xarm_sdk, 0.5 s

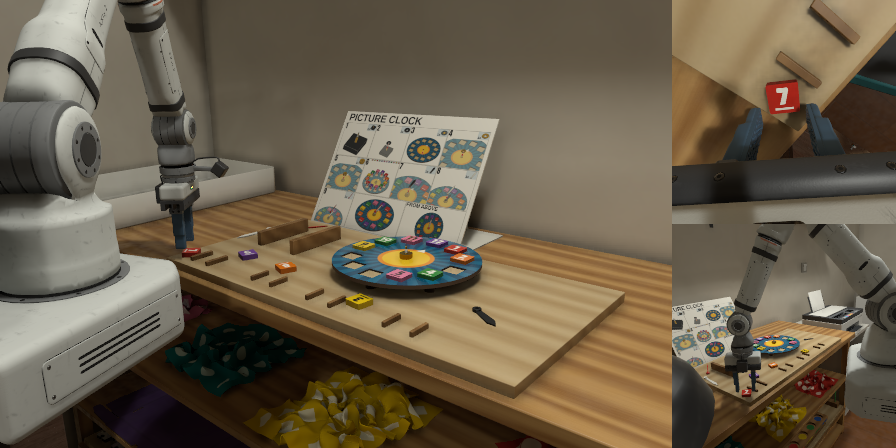R 490 152 852, 0 1 -100, -93 -36 0, 42. Base. Camera -443 -612 1201, 88 40 -27, 41 -91 -3
arm.set_servo_cartesian([490.2, 152.3, 852.3, -179.7, 0.2, -68.7])
arm.set_gripper_position(324)
base.move(0.0, 0.0, 0.0)

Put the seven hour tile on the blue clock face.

arm.set_servo_cartesian([490.6, 149.6, 836.5, -179.4, 0.0, -66.9])
